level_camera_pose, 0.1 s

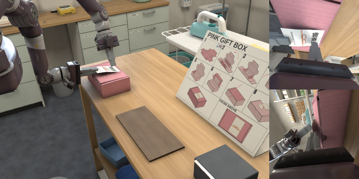R -219 501 1071, 89 13 44, -11 99 -6, 0. L -137 490 1107, 19 91 -37, 90 -1 44, 0. Base. Camera 596, -4 50 87, 100 7 0
R445625518589513544489599494000 L466622527519591463590499544000 B500500500

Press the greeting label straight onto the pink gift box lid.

R445626518589513544489599493000 L466626527520591463590499544000
